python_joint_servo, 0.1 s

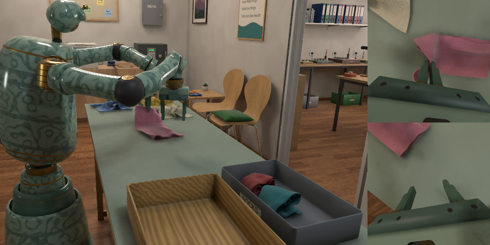R joints 94 50 -72 101 133 -127 26, 518 -263 133, 0 2 -100, 94 -35 -1, 70. L joints 110 21 -100 98 128 -103 112, 492 70 95, 0 7 -100, 6 -100 -7, 6. Torso joints 245. Base. Camera 148 -1454 469, 32 91 -28, 95 -32 2
right.servo_j([1.637, 0.879, -1.259, 1.769, 2.318, -2.211, 0.445])
right.gripper.move(0.070)
left.servo_j([1.923, 0.362, -1.751, 1.703, 2.240, -1.806, 1.950])
left.gripper.move(0.006)
torso.move(0.245)
base.move(0.000, 0.000, 0.000)

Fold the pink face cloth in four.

right.servo_j([1.635, 0.881, -1.257, 1.769, 2.317, -2.210, 0.443])
left.servo_j([1.946, 0.320, -1.765, 1.672, 2.274, -1.829, 1.975])
left.gripper.move(0.007)
base.move(0.000, 0.000, -0.001)
